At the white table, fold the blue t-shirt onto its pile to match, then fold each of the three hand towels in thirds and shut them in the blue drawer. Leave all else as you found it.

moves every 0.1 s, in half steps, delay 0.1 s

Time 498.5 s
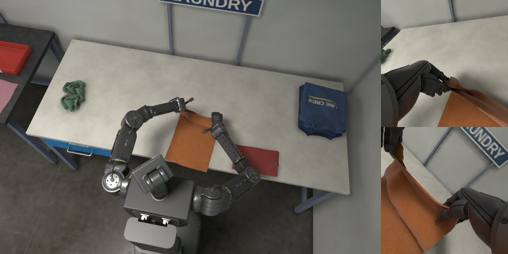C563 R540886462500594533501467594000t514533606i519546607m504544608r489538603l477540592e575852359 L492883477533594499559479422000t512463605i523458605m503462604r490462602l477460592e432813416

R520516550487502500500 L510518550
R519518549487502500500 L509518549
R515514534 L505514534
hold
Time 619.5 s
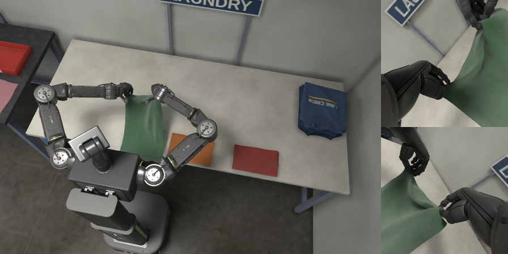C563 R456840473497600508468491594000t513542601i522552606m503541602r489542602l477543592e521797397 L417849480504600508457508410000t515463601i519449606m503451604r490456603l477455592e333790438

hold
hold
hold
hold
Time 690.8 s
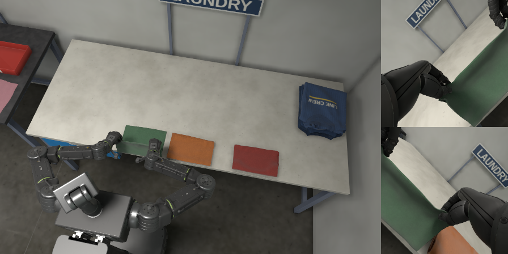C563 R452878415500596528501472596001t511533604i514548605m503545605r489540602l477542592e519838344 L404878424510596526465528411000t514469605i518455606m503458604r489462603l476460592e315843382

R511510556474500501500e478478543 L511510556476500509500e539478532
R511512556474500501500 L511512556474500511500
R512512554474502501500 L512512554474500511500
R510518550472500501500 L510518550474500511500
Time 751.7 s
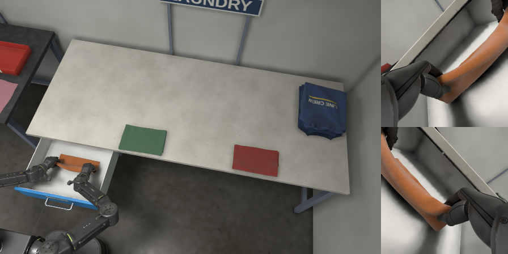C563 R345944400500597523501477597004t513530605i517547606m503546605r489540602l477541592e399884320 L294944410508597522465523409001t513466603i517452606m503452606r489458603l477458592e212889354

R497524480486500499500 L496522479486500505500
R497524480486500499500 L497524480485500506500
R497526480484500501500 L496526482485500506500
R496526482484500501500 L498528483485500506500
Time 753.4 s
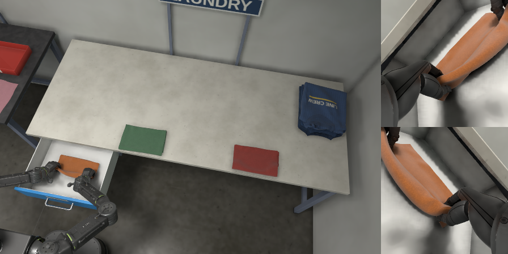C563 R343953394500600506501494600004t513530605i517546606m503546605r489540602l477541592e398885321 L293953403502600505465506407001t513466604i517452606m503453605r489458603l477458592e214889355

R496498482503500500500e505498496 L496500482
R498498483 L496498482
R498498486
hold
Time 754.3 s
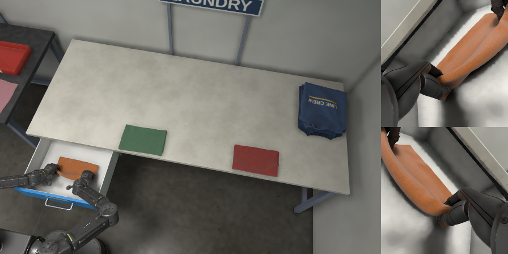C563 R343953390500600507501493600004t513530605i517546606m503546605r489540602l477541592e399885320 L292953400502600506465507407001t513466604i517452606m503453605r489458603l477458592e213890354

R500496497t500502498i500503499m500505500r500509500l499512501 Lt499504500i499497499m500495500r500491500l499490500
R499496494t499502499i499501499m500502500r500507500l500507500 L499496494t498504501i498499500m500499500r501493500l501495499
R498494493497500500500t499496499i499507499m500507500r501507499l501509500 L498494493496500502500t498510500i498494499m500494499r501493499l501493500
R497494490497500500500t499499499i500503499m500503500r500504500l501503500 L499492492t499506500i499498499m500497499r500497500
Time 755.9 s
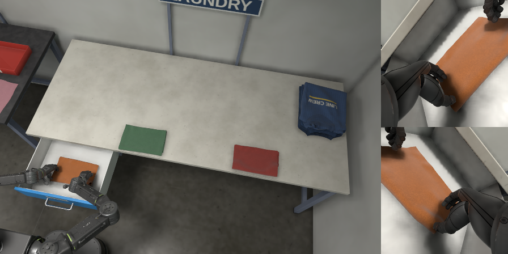C563 R342946384500600492501508600043t513511604i518567605m503568605r489568602l477569592e401879321 L291946394497600493465492407045t512489604i518432605m503432605r490431602l477429592e211885355

R496464485 L496464485492500504500
Ri500504500 Lr500497500
Rl500501500
Lm500499500
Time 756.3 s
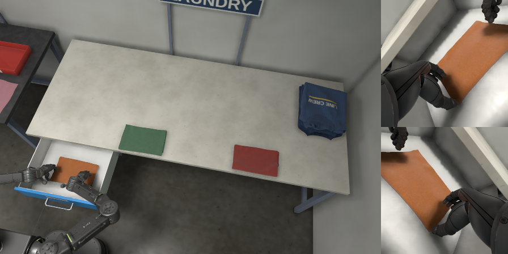C563 R341940381499599487501513599059t513504604i518575605m503575605r489575602l478574591e402877321 L290940391495599488465487407059t512497604i518425605m503425605r490424602l477423591e211882356

hold
hold
R502472501506500499500t500497500i500502500m500503500r500503500l500502499e503482502 L502472501504500498500t501502500i500497500m500497500r500497500l500498499e498484506
R502446504511500498500t500498500m500502500r500502500l500502500 L505446504508500496500m500498500r500498500
R502422507516500499500t500495500i500504500m500505500r500505500l500504499 L505424506512500494500t500504500i500495500m500496500r500496500l500496498
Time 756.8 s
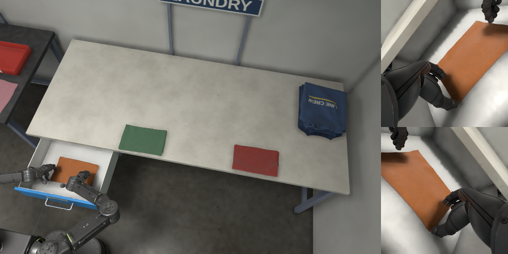C563 R341939381499599487501513599061t513503604i518576605m503576605r489576602l477576591e402876321 L290939391495599488465487407061t512498604i518424605m503424605r490423602l477423591e211882357

R501414508516500499500t500498500i500501500m500501500r500501500l500501500 L505416506515500494500t500502500i500498500m500498500r500498500l500497499
R504414508516500499500t500495500i500505500m500505500r500505500l500505498 L505414506516500495500t500505500i500496500m500495500r500495500l499494498e487452510
R503414510517500500500t500498500i500502500m500502500r500502500l500503499 L504412511516500495500t500502500i500498500m500498500r500498500l499496498e490444513
R506412522523500500500t500495500i500505500m500506500r500506500l499506497 L506412522520500493500t500505500i500495500m500495500r500495500l499495497e492448511
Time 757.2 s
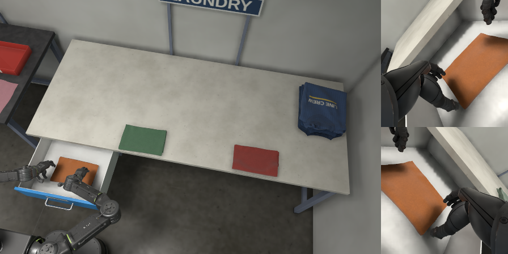C563 R341927383500600495502505600069t513499604i518580605m503580605r489580602l477579590e404871320 L291927393498600495465495407069t513502604i518420605m503420605r489419602l477420590e209877358

R508412533527500500500t500498500i500502500m500502500r500502500l500502499 L508410533524500491500t500502500i500498500m500498500r500498500l500497498e492460507
R509410544531500498500t500495500i500505500m500505500r500505500l500504498 L511412543528500489500t500505499i500496500m500495500r500495500l500494497e496470505
R510412547533500500500t500498500i500502500m500502500r500502500 L509412549531500488500t500502500i500498500m500497500r500497500l499495498
R510410550534500498500t500496499i500504499m500505500r500505500l499505497 L509410552532500487500t500505499i500496499m500495500r500495500l499494497
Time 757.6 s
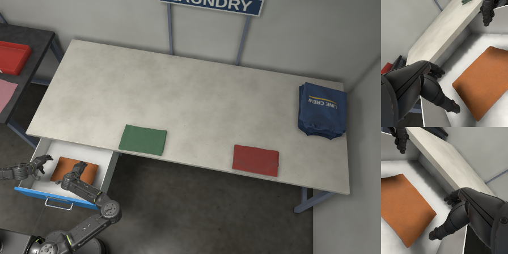C563 R343911389500599511502489599081t513493604i518586605m503586606r489586603l477584588e406865320 L293911399503599510465510407080t512507604i518414605m503414605r489414602l477416588e208868359

R512414551533500500500t500497499 L509414552531500488500
R514430558531500498500 L511430558528500489500
R515450566527500500500e492492511 L514448565526500489500
R516466572526500499500e489496514 L515466571524500491500
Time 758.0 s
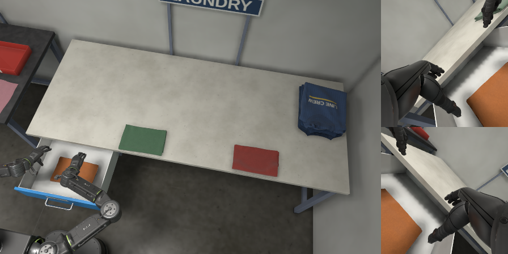C563 R344899397500597526501474597081t512490603i518589604m503589606r489590603l477586587e407863320 L294899407509597524466526410081t512511603i518411604m503411605r489410602l476412586e207866360

R517472575526500499500 L514472575523500490500
R515474574526500499500 L514474575523500490500
R515474571523500500500 L515474571522500491500e520500510
R510482550517500500500 L510482550516500495500
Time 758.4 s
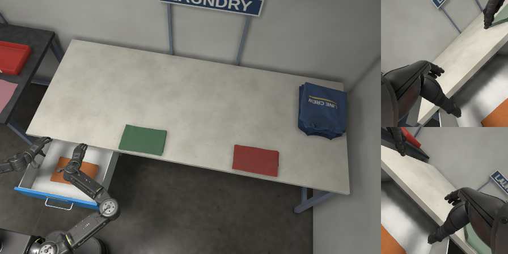C563 R347894410501592539501461592081t512489603i518589604m503590606r489590603l477586587e405862322 L297894419514592536467539414081t512511603i518411604m503410605r489410602l476412586e210866361

R506488529 L507490528
hold
hold
R500500497
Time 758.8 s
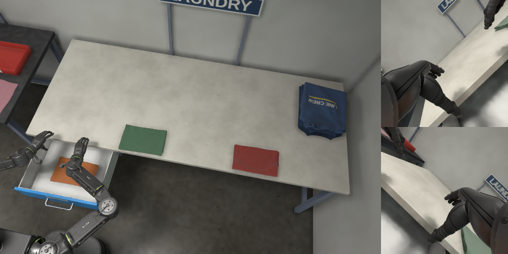C563 R348892417500589545501455589081t512489603i518589604m503590606r489590603l477586587e403863324 L298892426516589542468545416081t512511603i518411604m503410605r489410602l476412586e212866362

hold
R500500497
B500498500
B500494500
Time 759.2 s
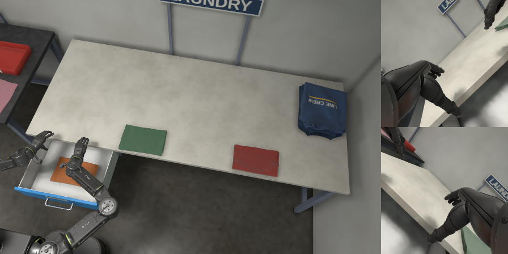C563 R348892417500589545502455589081t512489603i518589604m503590606r489590603l477586587e403863324 L298892426516589542468545417081t512511603i518411604m503410605r489410602l476412586e212866362

B500490500
B500485500
B500480500
B500475500
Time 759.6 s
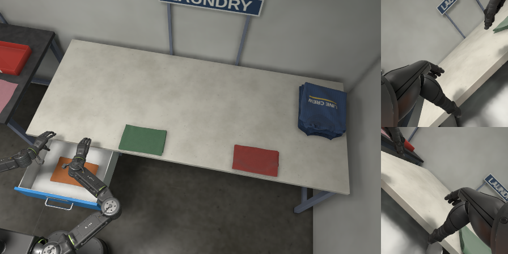C563 R354892416501589545501455589081t512489603i518589604m503590606r489590603l476587586e409863322 L303892425516589542468545417081t512511603i518411604m503410605r489410602l476412586e218866361

B500471500
B500466500
B500462501
B500458501
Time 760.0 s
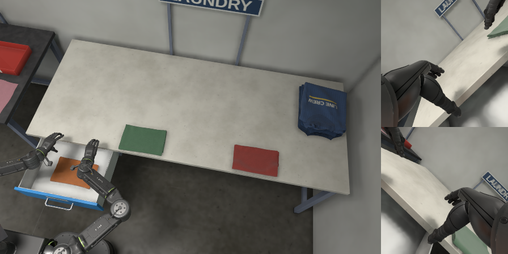C563 R365892413501589545501455589081t512489603i518589604m503590606r489590603l476587586e419863321 L315892423516589542468545417081t512511603i518411604m503410605r489410602l476412586e227866359

B500455500
B500451500
B501447500
B501444500
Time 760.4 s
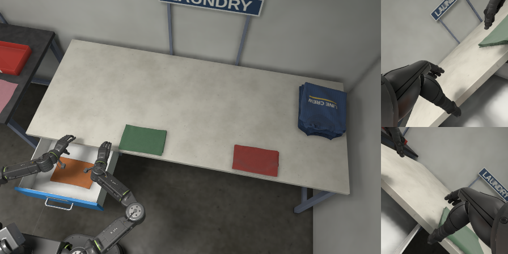C563 R384892410500589545501455589081t512489603i518589604m503590606r489590603l476587586e437863317 L334892419516589542469545417081t512511603i518411604m503410605r489410602l476412586e245866355

L501498498 B500441500
B500438501
B500435501
B500432500
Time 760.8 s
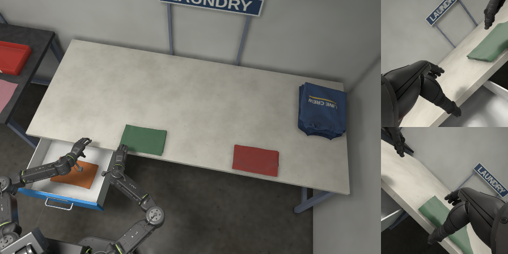C563 R408892405500589545501455589081t512489603i518589604m503590606r489590603l476587586e461863313 L358892415516589542469545417081t512511603i518411604m503410605r489410602l476412586e269866350

B500430500
B501428501
B500426501
B500424500
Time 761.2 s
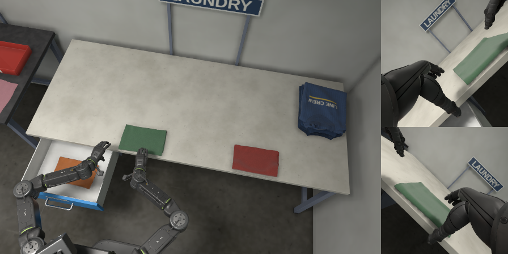C563 R437892400500589545501455589081t512489603i518589604m503590606r489590603l476587586e489863308 L387892409516589542469545416081t512511603i518411604m503410605r489410602l476412586e297866345

B500423500
B501422500
B500422501
B500422501
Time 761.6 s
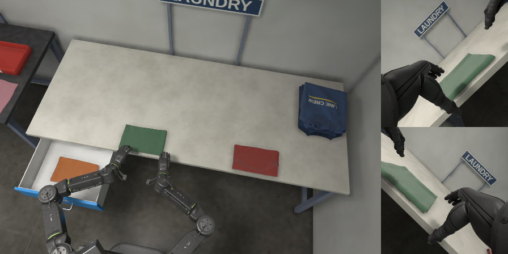C563 R469892394500589546501454589081t512489603i518589604m503590606r489590603l476587586e520863302 L418892403516589543469545416081t512511603i518411604m503410605r489410602l476412586e329866339

B500421501
B501421500
B500421500
B500422500
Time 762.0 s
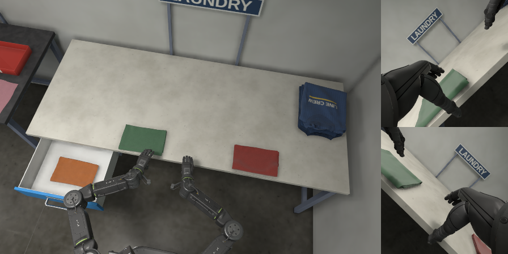C563 R501892388500589546501454589081t512489603i518589604m503590606r489590603l476587586e552863296 L450892397516589543469545416081t512511603i518411604m503410605r489410602l476412586e361866333

B500423501
B501424501
B500426500
B500427500
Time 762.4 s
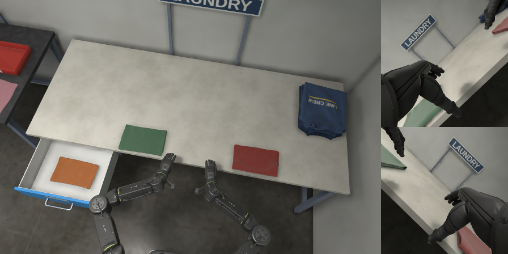C563 R532892382500589546501454589081t512489603i518589604m503590606r489590603l476587586e584863290 L481892391515589543469545416081t512511603i518411604m503410605r489410602l476412586e392866326

B500429500
B501432501
B500435501
B500437500
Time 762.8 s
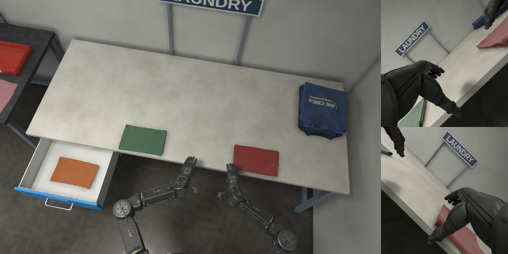C563 R561892377500589546501454589081t512489603i518589604m503590606r489590603l476587586e613863285 L510892386515589543469545416081t512511603i518411604m503410605r489410602l476412586e421866321

B500439500
B501442500
B500446501
B500450500
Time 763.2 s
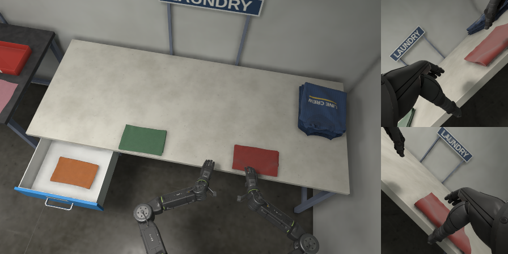C563 R585892372500589546501454589081t512489603i518589604m503590606r489590603l476587586e638863280 L535892381515589543469545416081t512511603i518411604m503410605r489410602l476412586e446866316

B500454500
B500457500
B500461501
B500465501
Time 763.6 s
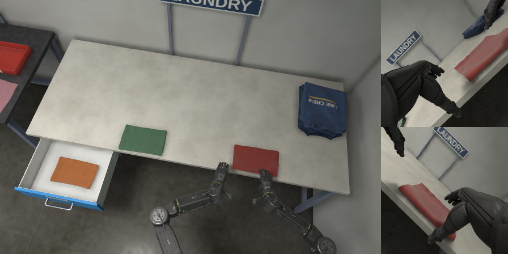C563 R604892369500589545501455589081t512489603i518589604m503590606r489590603l476587586e658863277 L553892378515589543469545416081t512511603i518411604m503410605r489410602l476412586e466866313

B500470500
B500474500
B500478500
B500483500
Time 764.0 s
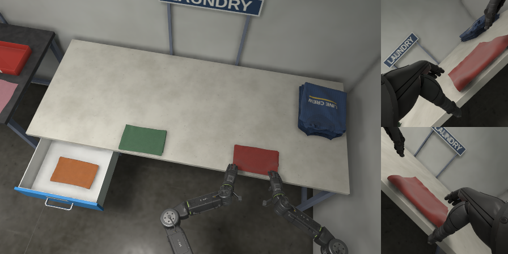C563 R615892366500589546500455589081t512489603i518589604m503590606r489590603l476587586e670863274 L565892376515589543469545416081t512511603i518411604m503410605r489410602l476412586e478866310

B500488500
B500492500
hold
hold
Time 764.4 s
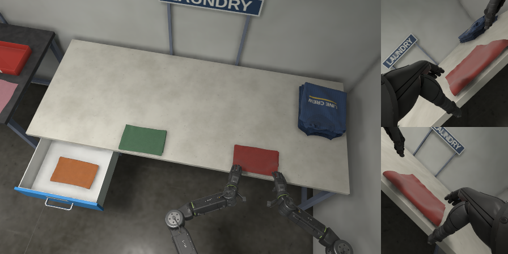C563 R620892366500589545500455589081t512489603i518589604m503590606r489590603l476587586e676863273 L570892375515589543469545416081t512511603i518411604m503410605r489410602l476412586e484866309

hold
hold
hold
hold
hold
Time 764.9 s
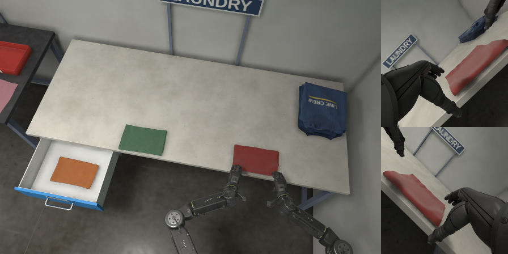C563 R620892366500589545500455589081t512489603i518589604m503590606r489590603l476587586e676863273 L569892375515589543469545416081t512511603i518411604m503410605r489410602l476412586e484866309

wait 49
R498512513 L506512512
R498526529t500501501m500499500r500499500l500501500 L514526525t500499500r500501500
R496538542t500501500 L520538537500502500500
R498542546500502500500i500499500 L522544544i500501500m500501500
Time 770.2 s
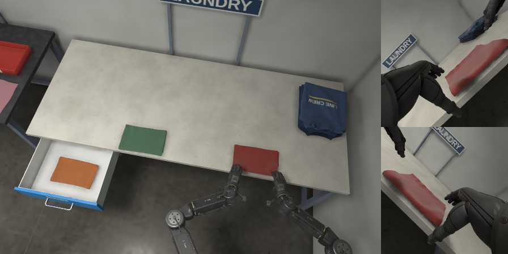C563 R620894367500589545500455589081t512489603i518589604m503589605r489590603l476587586e675864274 L570893376515589543469545416081t512511603i518411604m503410605r489410602l476412586e485867310

R497542548t500501500 L522544544
R498542546 L523542542l500501500
R497540548 L522542541501502498500
R497540545501502498500 L520542540
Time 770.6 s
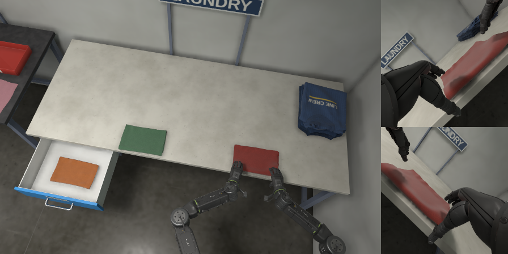C563 R619901375500589545501455589081t512490603i518588604m503589605r489589603l476588586e670868278 L574900384516589542468545416081t512510603i518415606m503411605r489411602l476412586e491870311

R498536533 L514538531
R498530519 L510532517
R500524507e488510506 L502526507
R500524503e492506504 L502524501
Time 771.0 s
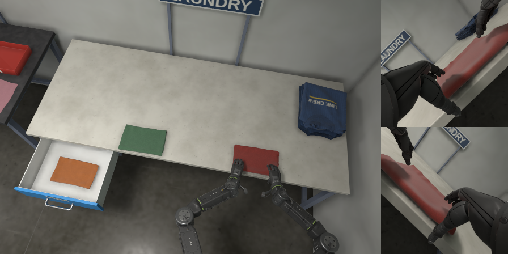C563 R619907382501589545502455589081t512490603i518588604m503589605r489589603l476588586e665871281 L576907389516589542468545417081t512510603i518415606m503411605r489411602l476413586e496873312

R500524503e492508504 L500522503e510506500
R500524503 L500524503
R500524500 L500524503
R500522500 L500524500
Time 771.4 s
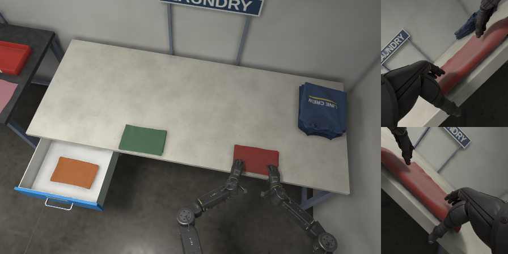C563 R619911382501589545502455589081t512490603i518588604m503589605r489589603l476588586e664873282 L577911390517589542468545417081t512510603i518415606m503411605r489411602l476413586e498875312

R500522500 L500524500
R502522501 L500522500
R500516500
L500508500i500496499
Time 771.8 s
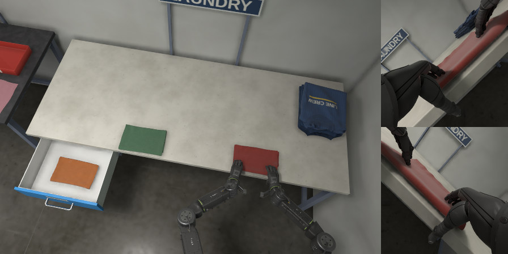C563 R619915383501589545502455589081t512490603i518588604m503589605r489589602l476588586e663875282 L577915391516589542468545417081t512510603i518415606m503411605r489411602l476413586e498877312

R500504500 Li500496499
Rr501499500
Li500498499
Lm501501500
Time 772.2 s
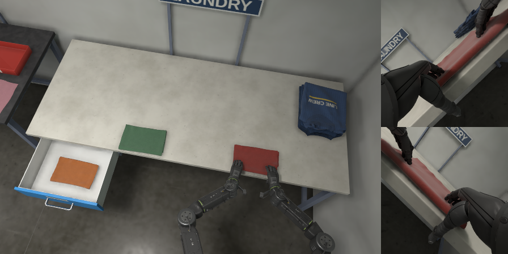C563 R619916383501589546502454589081t512490603i518588604m503589605r489590602l476588586e663875282 L577916391517589543468546417081t512510603i518411604m503411605r489410602l476413586e499877311

R498502496504500501500t500501501i500499501m501498500r500498500l500499501 L501502496503500500500t500499500i500501500m501503500r500502500l500500501
R499506492512500501500 L500504493511500496500t500499501
R497508488520500500500t500501501i500498501m500497500r500497500l500498501 L500508487518500493500t500498501i500503501m500504501r500503499l500501501
R496508485523500500500i500497501m500497500 L499508484523500490500m500504501
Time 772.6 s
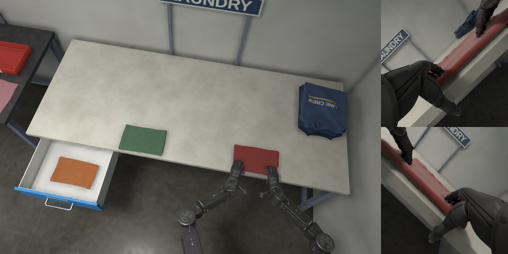C563 R619916383501588548502452588081t512492604i518588605m503589605r490589602l476587586e663876281 L577916391517588544468547418081t512509603i518411604m503411605r489411602l476413586e498878311

R495510484526500499500t500502501i500498501m500499501r500495500l500497502 L498510483524500491500t500498501i500504502m500506501r500504500l500502501
R495510484526500499500t500501500i500498500m500498500r500498500l500499500 L496510482526500489500i500504502
R495510484528498499500t500502501i500499500m500499500r500496501l500499501 L495510484526500489500t500497501i500504501m500501500r500503501l500503501
R495510484528498499500t500510502i500497501m500497500r500495501l500498501 L498512483526500489500t500492502i500506501m500501500r500505500l500504502e492542477
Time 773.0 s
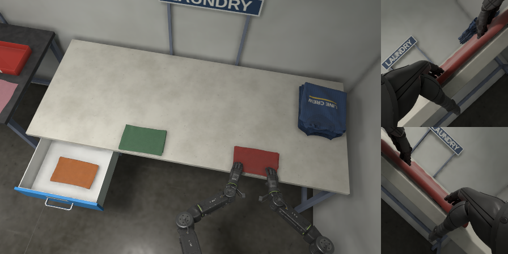C563 R618917381501581559502441581081t512493604i518586605m503587605r490587601l476584588e664883278 L577917389521581555471559425081t512507604i518413605m503414605r490415602l477415587e496885308

R496510482528500499500t500499500i500501500r500497501l501500500 L498512483524500491500t500498500i500500499m500502500r500501500l500498499e497542478
R495510484527500500500t500504501i500499500r500496500l501498501 L499512484524500491500t500496501i500499500r500502500l500501501e501542476
R496510485527500500500t500512501i500494501m500496500r500496500l500498501 L499512484524500491500t500488501i500504501m500504500e502544474
R496508485527500500500t500500499i500497500m500497500r500498500l500499500 L499510484526500489500t500502499i500502500m500503500r500501500l500501501e505542474
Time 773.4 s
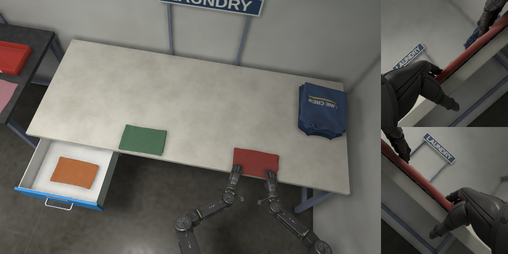C563 R618918379501570572501428570075t512498606i518585606m503585605r490585602l477583588e664892273 L576918387526570567475572435074t512502606i518415606m503414605r489417602l477416588e495893303

R496508485527500500500t500499500i500498501r500495500l500498501 L499508484526500489500t500504498m500504500l500501500
R496508485528500499500t500509500i500492501m500495500r500494500l500498501e488530486 L499508484526500489500t500507499m500501500r500502500
R494508485528500499500t500497499i500499500m500499500r500496501l500499501 L498506486526500489500t500493501i500504501m500504500r500505500l500502501
R494508485528500499500t500506500i500496500m500497500r500496501l500498501 L498506486527500490500t500499500i500502500m500503500r500502500l500499500
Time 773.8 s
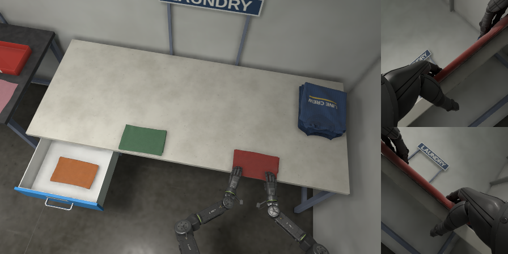C563 R617919377502558581501419558063t512506606i518581606m503582605r490582601l477581590e662897270 L576919385529558576479581445074t512503605i518416605m503416605r489417602l477420590e496899299

R494508485527500500500t500492498i500501499r500498501l500501500 L498506486527500490500t500499500m500501500r500504501l499500500
R495508486527500500500t500499499i500499500r500495500l500498501 L498506486526500489500t501490500i500507501m500504500l500501500
R495506486527500500500t501509500i500494501m500495500r500494500l500498501 L498506486526500489500t500500499i500504500r500502500l500499500
R495506486527500500500t500498500i500498500m500499500r500497500l500499500 L499508484526500489500t500498500i500503500m500502500r500504500l499500500
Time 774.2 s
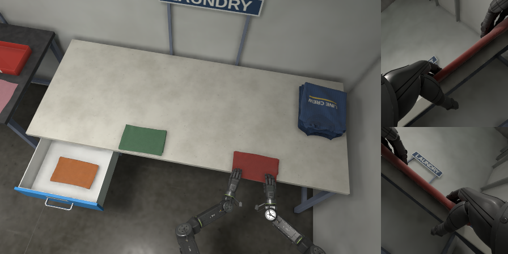C563 R617920375502545589501411545067t512502605i518582605m503581605r490581602l477579590e660901268 L576920383532545583484589458063t513495606i518419606m503419605r489420602l477423591e497904296

R497506488523500500500t500509500i500494500m500496500r500494500l500497501 L500506487522500491500t500488499i500510500m500506500r500505500l499501501
Rt500493499i500499499m500499500r500499500l500502499 Lt500501499i500501500m500501500r500502500l500499500
Rr500499500 Lt500507499i500501500m500501500r500499500l500497499
R500502497503500500500t500493499m500499500r500499501l500505498 Lr500499500
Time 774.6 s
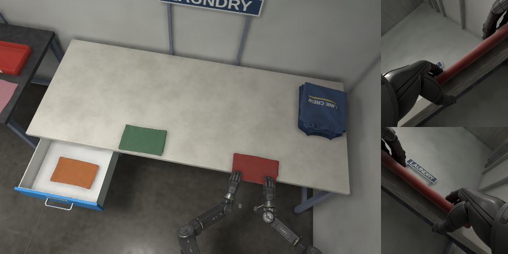C563 R616920374502535594501406535059t513507605i518578605m503579605r490580602l477576591e658902268 L576920382534535587488594467055t513489605i518422605m503421605r489422602l477423591e499905295

hold
R498500499r500497501l499503499
Ri499498501m500498501l499500500 Lm500502501
Rr499496500 Li500502500
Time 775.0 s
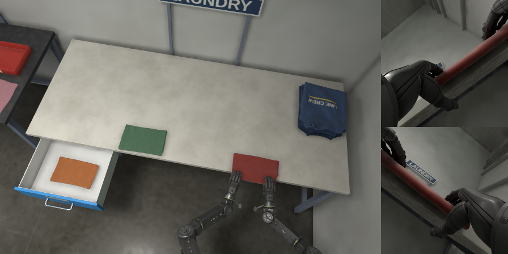C563 R616920374502534594500406534067t513500604i518580605m503580605r490581602l477581589e658903268 L576920382534534588488594468067t512500604i518420605m503420605r489420602l477420590e499905295

R499502504504500501500t500499500i500499500m500499500r499497500 L503502502506500499500t500501500i500501500r500500501l500499500
R498504513514500501500i500499500r500497500 L507504510514500495500m500501500
R497504520523500500500t500503500r500494500l501498501 L511504516522500491500t500497501i500502501r500505500l500503501
R499502522528500499500t500501500i500498500m500498500r500497500l501499501 L508500519526500489500t500491501i500505501m500502500r500507500l500504502
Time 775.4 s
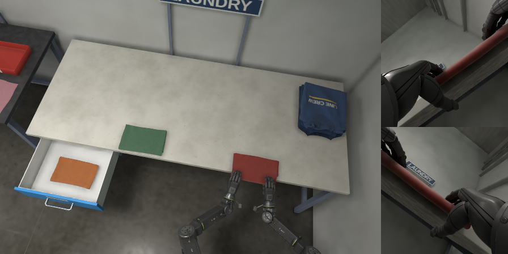C563 R616920375502530595500405530067t513500604i517579605m503579605r489580602l476580590e657903268 L577920382534530589489595472068t512501604i517420605m503420606r489420603l477421590e500906295

R500498517526500499500t500501500i500499500m500499500r500495500l500497501 L506498515524500491500t500497500i500505500m500505500r500503500l500501501
R501494508t500509500i500494500m500497500r500493500l500495502 L503494510t500496500i500503500m500501500r500503500l499500500
R500492503t500503500i500497500r500497500l500498501 L502492504t501488499i500507500m500504499r500504500l500502500
R500492500t500503500i500495500m500495500r500496500l500499500 L500490500t500499500i500504500m500504500l500501500
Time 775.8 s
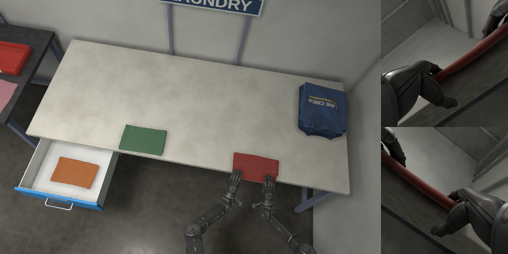C563 R616920377502518598500402518059t513505605i517576605m503577605r489576602l477575592e651904272 L578920385535518592494598483059t513494605i517423605m503422605r489423602l477425592e507906297

R500492497t500502500i500495500m500495500r500494500l500497500 L500490497t500500499i500504500m500505500r500505500l500502500
R499490494t500503500m500495500 L498490496i500504500m500505500
R499490492t500505500i500494500m500495500r500495500l500495500 L496490492t500498500i500505500m500505500r500505500l499501499
R498490489m500495500r500495500 L496490489i500505500m500505500r500504500l499499499
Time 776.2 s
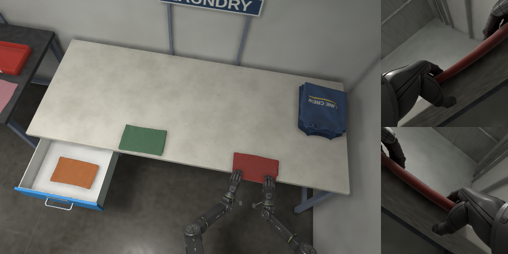C563 R616918377502518598500402518051t513508604i517572605m503572605r489573602l477573591e651904272 L578918385535517592494598484051t513491604i517428605m503428605r489428602l478430593e507905297

R498488489t500508500i500495500m500498500r500493500l500495500 L497488488t500495500i500505500m500505500r500505500l499499499
R498486489t500501500i500498500m500498500r500498500l500497500 L497486488t500498500i500501500m500501500r500505500l499495499
R500486490t500504500i500495500m500495500r500495500l500495500 L498486489t500489499i500505500m500503500r500506500l499493498
R499486492r500495500 L499486492t500499500i500502500r500502500l499495498
